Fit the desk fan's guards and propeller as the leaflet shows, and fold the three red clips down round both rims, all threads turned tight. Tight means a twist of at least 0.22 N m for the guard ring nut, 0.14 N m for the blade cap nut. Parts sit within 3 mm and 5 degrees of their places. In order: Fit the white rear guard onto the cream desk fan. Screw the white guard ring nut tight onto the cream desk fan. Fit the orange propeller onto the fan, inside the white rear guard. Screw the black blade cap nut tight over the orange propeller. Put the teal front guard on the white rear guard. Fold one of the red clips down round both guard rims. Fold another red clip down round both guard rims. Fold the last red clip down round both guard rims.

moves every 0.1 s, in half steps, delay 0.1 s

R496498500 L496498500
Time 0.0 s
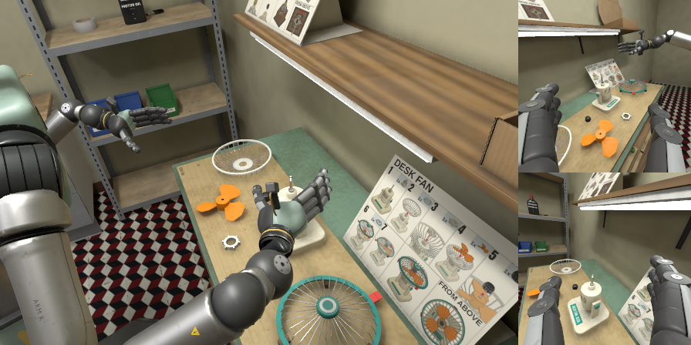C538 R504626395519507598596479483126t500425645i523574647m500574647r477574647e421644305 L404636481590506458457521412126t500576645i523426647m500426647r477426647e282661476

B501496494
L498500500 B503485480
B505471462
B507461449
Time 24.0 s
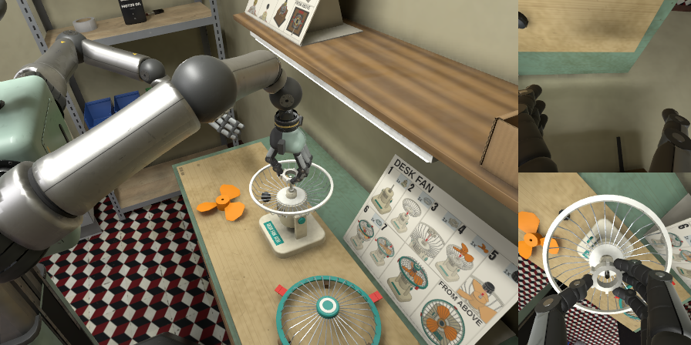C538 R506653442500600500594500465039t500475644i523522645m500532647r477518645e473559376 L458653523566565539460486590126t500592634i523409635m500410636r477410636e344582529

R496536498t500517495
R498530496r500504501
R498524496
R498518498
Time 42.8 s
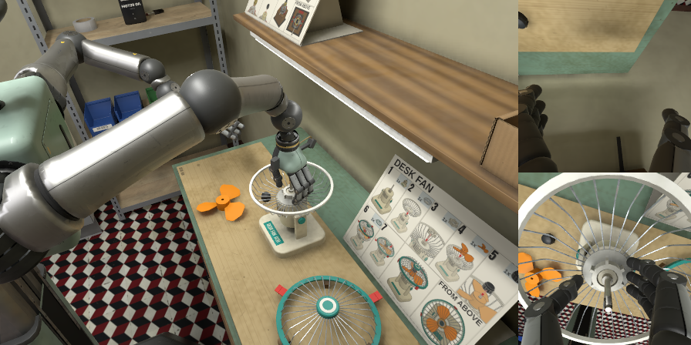C538 R506667442500600500568500427064t500459645i523540646m500540647r477540646e474565378 L458653523566565539460486590126t500592634i523409635m500410636r477410636e344582529

Rt500511500i500489500m500489500r500489500
Rt500504500i500498500m500498500r500499500
Rt500512497i500496499m500494499r500496499
Rt500522492i500490497m500488497r500491498
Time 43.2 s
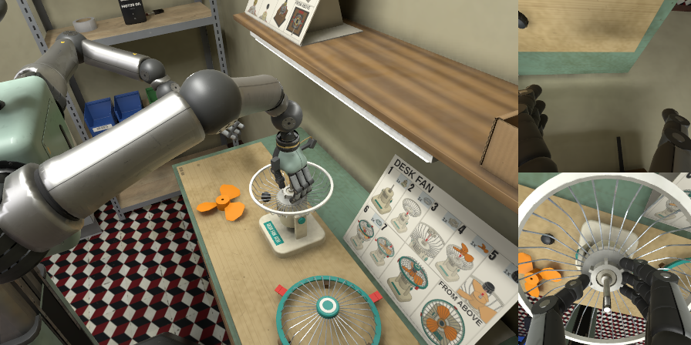C538 R506667442500600500568500427046t500468645i523531647m500532647r477530646e474565378 L458653523566565539460486590126t500592634i523409635m500410636r477410636e344582529

Rt500529488i500485496m500483496r500485497
Rt500523491i500487497r500490498
Rt500524491i500488498m500475494r500490498
R500496494500514500500t500520493i500490499m500478495r500494499
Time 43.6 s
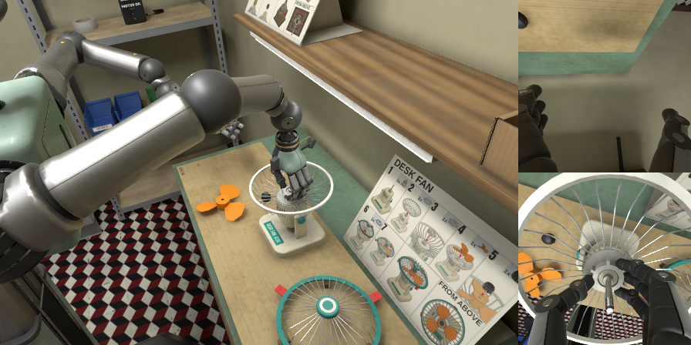C538 R506667442500600500568500427039t500476643i523525645m500534647r477521644e474565378 L458653523566565539459486590126t500592634i523409635m500410636r477410636e344582529

R502496496500540500500t500516495i500493499m500482497r500497500
R502496498500568500500t500514496i500496499m500484497r500500501
R502498498500590502500t500511498i500498500m500487498r500502501
R502498496500600502500t500508498i500499500m500488498r500503500
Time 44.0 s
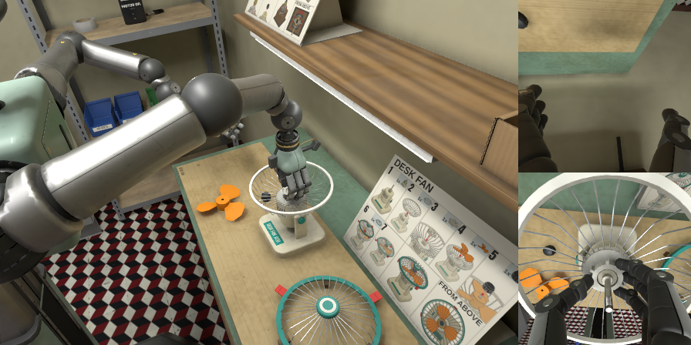C538 R506667442500600499545499411040t500475643i523524646m500533647r477520645e474567378 L458653523566565539460486590126t500592634i523409635m500410636r477410636e344582529

R504498496500604500500t500506498i500501500m500489498r500503500
R504498496500606500500t500504499i500502501m500490499r500503501
R502498494500606500500m500491499r500503501e502522504
R503498492498604500500t500503499e497510508
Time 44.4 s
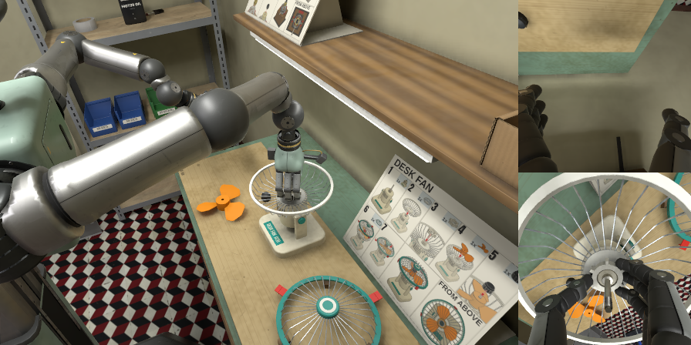C538 R507667442500600500470500405041t500474644i523525646m500533647r477522645e476573377 L458653523566565539460486590126t500592634i523409635m500410636r477410636e344582529

R503498492498604502500i500502500r500501500e495504510
R503500492500606502500e498504506
R501500492500604500500m500490498e498500504
R501498490498604500500m500489498e498506506
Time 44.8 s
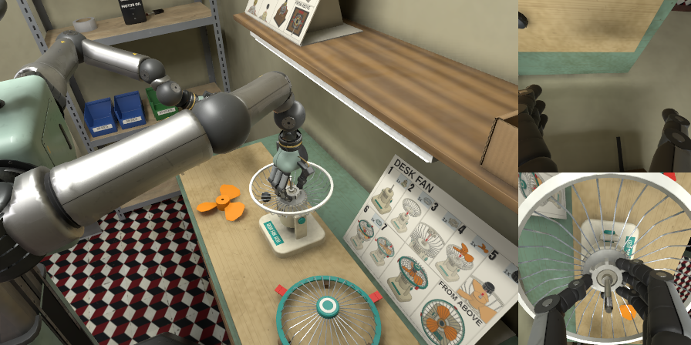C538 R507667442500600500411500455041t500474644i523525646m500533647r477523646e476574377 L458653523566565539460486590126t500592634i523409635m500410636r477410636e344582529

R499498490498606502500t500505499i500501500r500500499e498506506
R499500492500606502500t500506499r500499499e498498504
R497498490500606500500t500507499i500499500m500488498e500500500
R495498490498604500500m500487497r500499500e500502500
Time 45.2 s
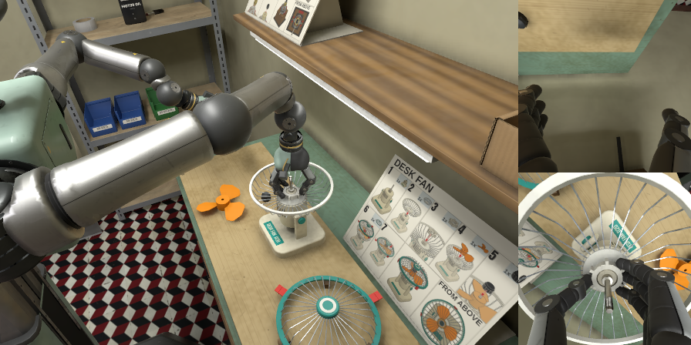C538 R508667441500600500405500532041t500474644i523526646m500533647r477523645e477574376 L458653523566565539460486590126t500592634i523409635m500410636r477410636e344582529

R495500492500606502500m500488497e498502506
R494498494500606502500t500505499m500490498e498502506
R494498494500604502500t500504499i500501500e500506502
R492498493500604502500t500503499r500501500e500506502
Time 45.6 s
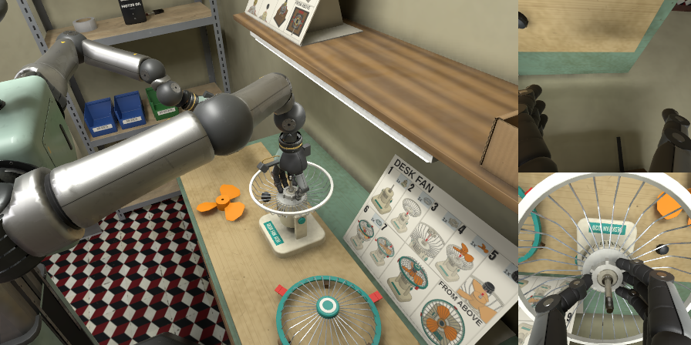C538 R508667441500600500448500585041t500474644i523525646m500533647r477523645e477574375 L458653523566565539460486590126t500592634i523409635m500410636r477410636e344582529

R492498495500606502500m500491498e498500504
R492498495500604502500e498498504
R492498497500604502500m500489497e498504506
R494498498500604502500t500505499m500487497r500499500e498504506
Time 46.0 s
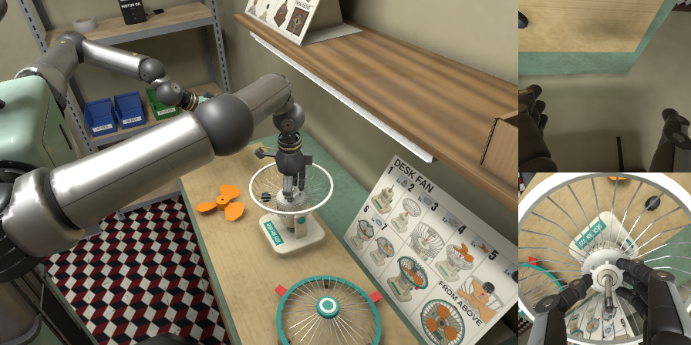C538 R507668440500600500534500594041t500474644i523526646m500533647r477523645e478574375 L458653523566565539460486590126t500592634i523409635m500410636r477410636e344582529

R494498500500606500500
R496498500500596500500t500506499i500499500e500518506
R496498498500578500500
R496498498500552500500m500488498
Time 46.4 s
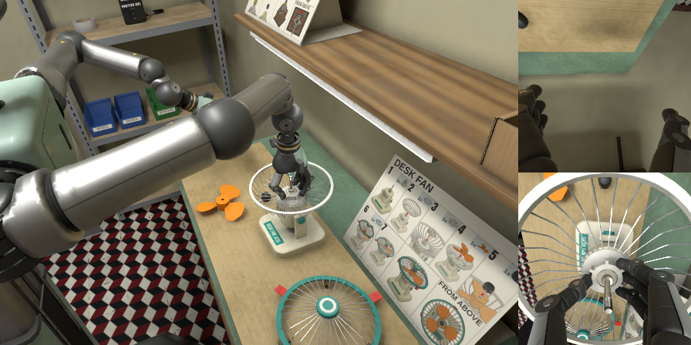C538 R506668440500600500586500552041t500474644i523526646m500532647r477523645e478576375 L458653523566565539460486590126t500592634i523409635m500410636r477410636e344582529

R498498498500524500500i500501500m500490498
Rt500504499
Ri500502500m500491498r500501500
hold
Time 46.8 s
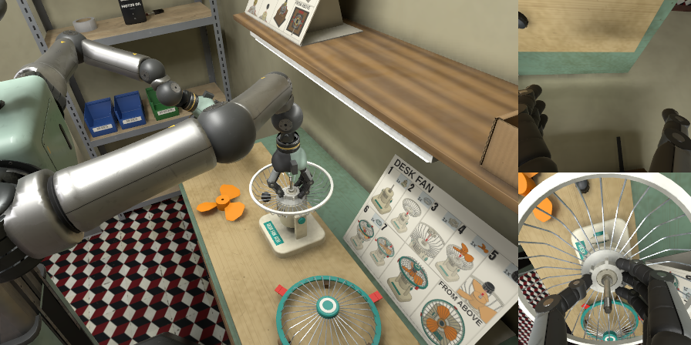C538 R506668441500600500598500522041t500474645i523525646m500532647r477522645e478577375 L458653523566565539460486590126t500592634i523409635m500410636r477410636e344582529

Rt500502499i500501500m500496499
Rt500501500i500499500m500499500r500499500
Rt500499500i500501500m500501500r500501500
hold
Rt500499500i500502500m500501500r500502500
Rt500498500i500503500m500501500r500502500
Rt500494500i500507500m500505500r500507500
Rt500490500i500512500m500507499r500514501
Rt500488500i500517500m500510499r500520501
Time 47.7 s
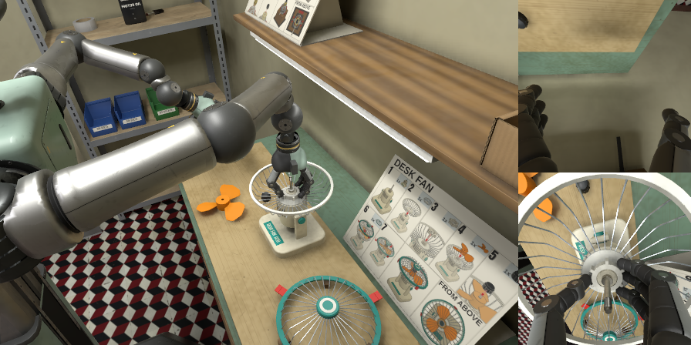C538 R506668441500600500597500523046t500471645i523527646m500535647r477524645e478577375 L458653523566565539460486590126t500592634i523409635m500410636r477410636e344582529

Rm500506500r500517501
Ri500505500m500502500r500506500
Ri500499500m500499500r500499500
R496498496500486500500m500498500
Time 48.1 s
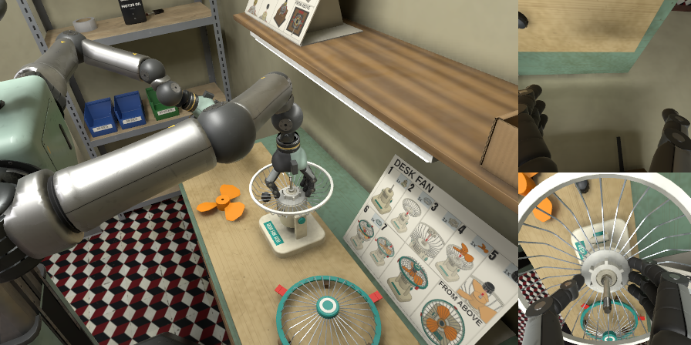C538 R506668441500600500597500522066t500460645i523543646m500544647r477543646e478577375 L458653523566565539460486590126t500592634i523409635m500410636r477410636e344582529

R498498496502460500500m500497500
R498498496502432500500
R500498494500408498500e491476509
R500498496500396498500
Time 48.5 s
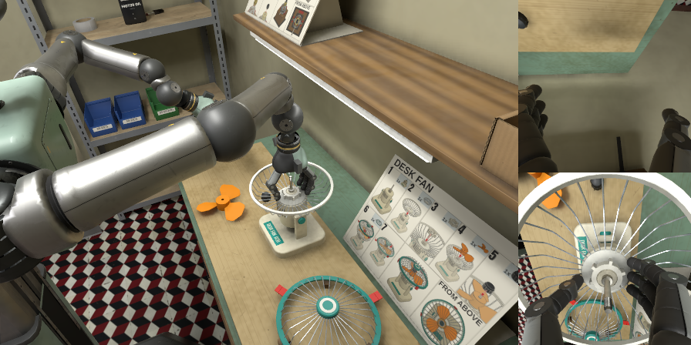C538 R506668441500600500587500549064t500459645i523541646m500541647r477541646e478576374 L458653523566565539460486590126t500592634i523409635m500410636r477410636e344582529

R500498496500392500500
R500498496502392500500
R502498496502392500500e487472511
R502500496502392498500
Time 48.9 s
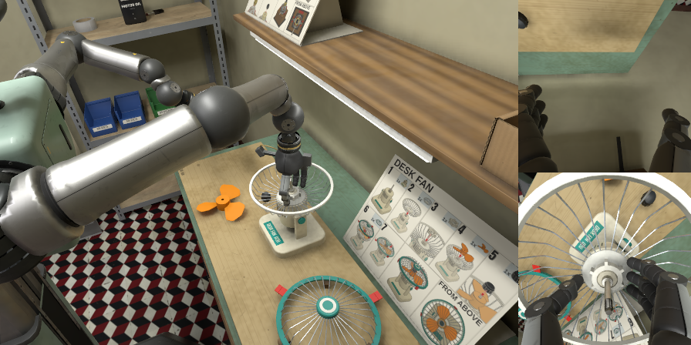C538 R507668440500600500525500597064t500459645i523541646m500541647r477541646e476570376 L458653523566565539460487590126t500592634i523409635m500410636r477410636e344582529

R500498498502390498500e491490513
R500498498500392498500e495504510
R500500498500392500500e495508512
R502500500502390500500e495506512
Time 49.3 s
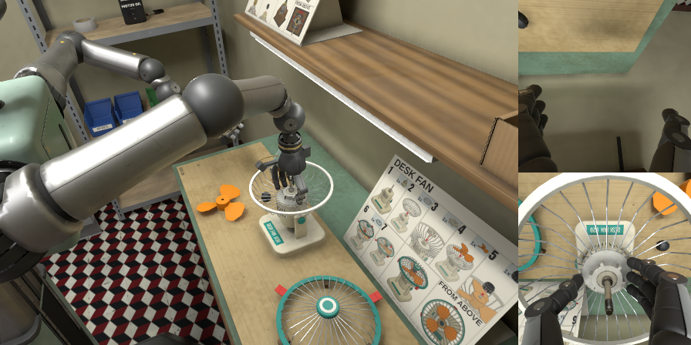C538 R507667441500600500455500590064t500459645i523541646m500541647r477540646e475566377 L458653523566565539460486590126t500592634i523409635m500410636r477410636e344582529

R500498500502392498500e497506508
R498498500502392498500e497508508
R498498500502390498500e497510510
R498498500500390498500e495506510
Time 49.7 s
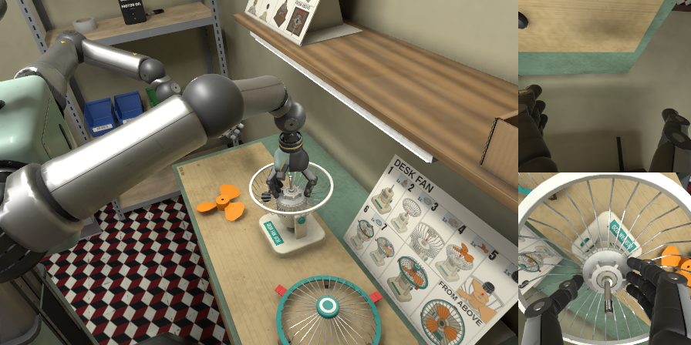C538 R508668441500600500402500518064t500459645i523541646m500541647r477540646e474567378 L458653523565565539460486590126t500592634i523409635m500410636r477410636e344582529

R496498500500390498500e495504510
R496498500502392500500e495504510
R496498500502392500500e495504510
R496498498502400498500e498504506
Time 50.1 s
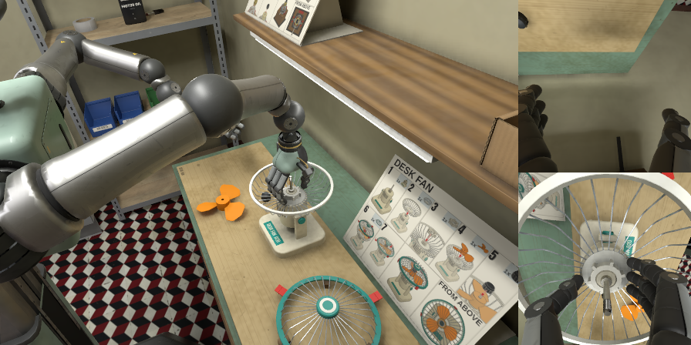C538 R507668442500600500414500449064t500459645i523541646m500541647r477540646e474567379 L458653523566565539460486590126t500592634i523409635m500410636r477410636e344582529

R496498498502418498500
R496498498500446500500e495502508
R496498498500476500500
hold
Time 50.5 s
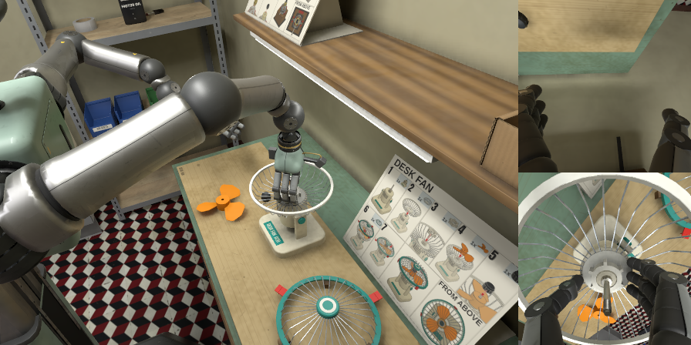C538 R507668442500600500468500405064t500459645i523541646m500541647r477540646e474566379 L458653523566565539460486590126t500592634i523409635m500410636r477410636e344582529

R498498496
hold
Rt500503500i500496500m500497500r500496500
Rt500507500i500493500m500493500r500493500
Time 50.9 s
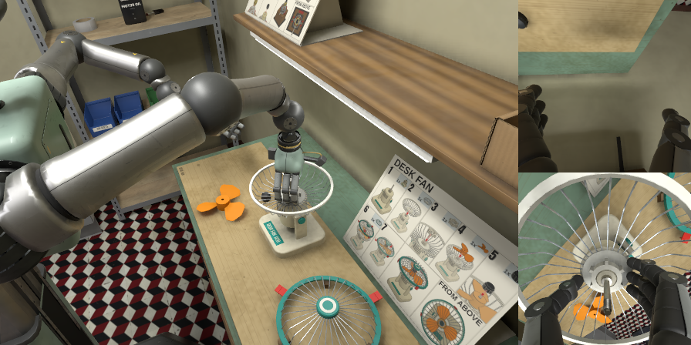C538 R507668442500600500470500404064t500459645i523541646m500540647r477540646e474566379 L458653523566565539460486590126t500592634i523409635m500410636r477410636e344582529

Rt500510500i500490500m500490500r500490500
Rt500512500i500489500m500489500r500489500
Rt500511500i500488500m500488500r500488500
Rt500506499i500498500m500497499r500498500
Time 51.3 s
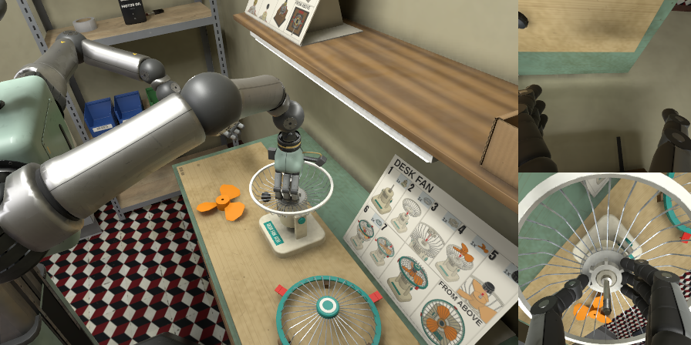C538 R507668442500600500470500405045t500469645i523530646m500532647r477529646e474566379 L458653523566565539460486590126t500592634i523409635m500410636r477410636e344582529

Rt500515495i500495498m500492497r500495498
Rt500526489i500490496m500485495r500490496
R500498498500514500500t500528487i500487496m500482495r500488496
R500498494500538500500t500530487i500486497m500474494r500487497
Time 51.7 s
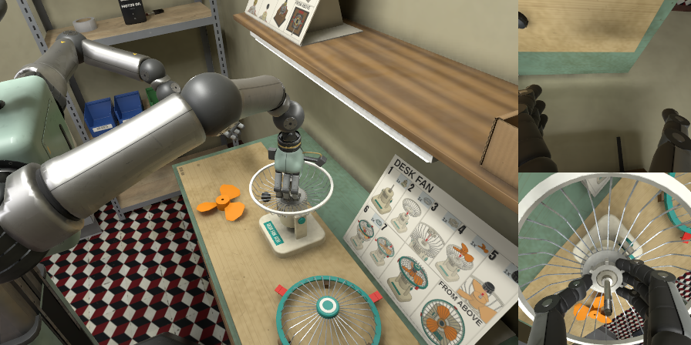C538 R507668442500600500470500405040t500474644i523525645m500532646r477524645e474567379 L458653523566565539460486590126t500592634i523409635m500410636r477410636e344582529

R500496494500566500500m500472493r500492499
R501496492500588500500t500529487i500487497
R503496492500600500500
R503496492500604500500t500528488i500489497m500474493r500495499
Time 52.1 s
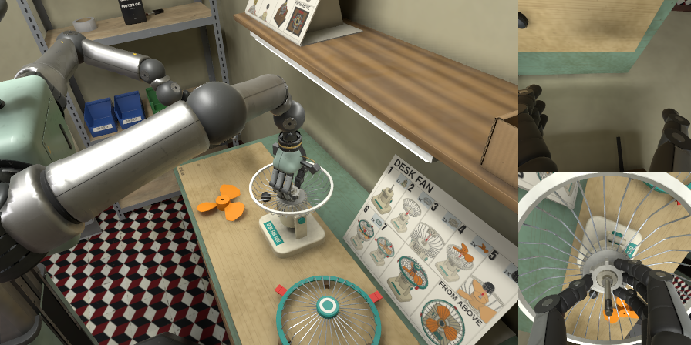C538 R507668442500600500425500434039t500475643i523522645m500532647r477518644e475570378 L458653523566565539460486590126t500592634i523409635m500410636r477410636e344582529

R501496492500606500500
R501498490500604500500t500526489i500490497m500475493r500496499e502518502
R499498490498602500500t500525490e498506506
R499496490498602500500e498500504
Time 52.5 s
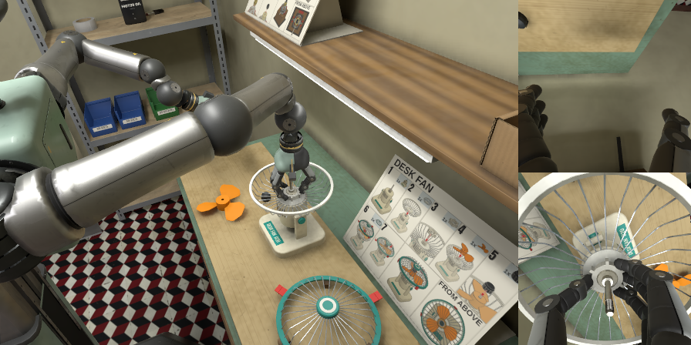C538 R508668442499600500400499506039t500475643i523522645m500532647r477519645e477575377 L458653523566565539460486590126t500592634i523409635m500410636r477410636e344582529

R497496492500604500500i500491497r500496499e498496504
R497498492500604500500e500500500
R495496492500604500500e500504502
R495496492498602502500t500524491i500491498m500476494r500497500e498504506
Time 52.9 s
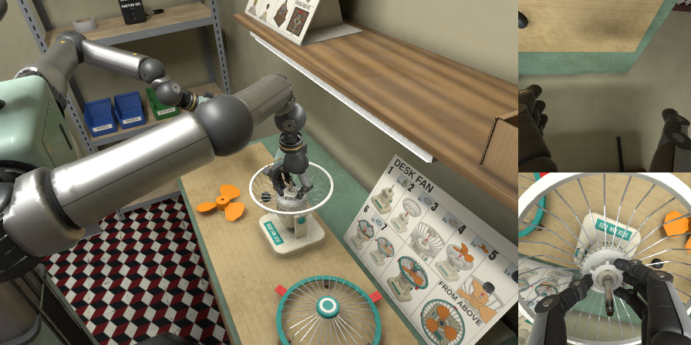C538 R508668441500600500427500568039t500475643i523522645m500532647r477519645e477574376 L458653523566565539460486590126t500592634i523409635m500410636r477410636e344582529

R494498494498592502500r500497499e495504510
R494496496500574500500t500523491m500475493e495496508
R494496496500560500500
R494498496500556502500t500522491m500476493e498504506
